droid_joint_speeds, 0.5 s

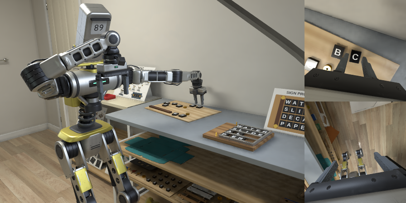R joints 109 33 -74 100 -68 112 -106, 386 -120 307, 0 0 -100, 0 -100 0, 110. L joints 81 56 102 47 -87 -72 -10, 150 805 46, -1 21 -98, 100 6 0, 40. Torso joints 397. Base. Camera 1195 -724 519, -68 69 -24, 71 70 -4

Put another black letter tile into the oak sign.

[0.00, 0.00, 0.00, 0.00, 0.00, 0.00, 0.00, 0.00, 0.00, 0.00, 0.00, -0.01, 0.00, 0.00, 0.01, 0.64, 0.000, 0.000, 0.000, 0.000]
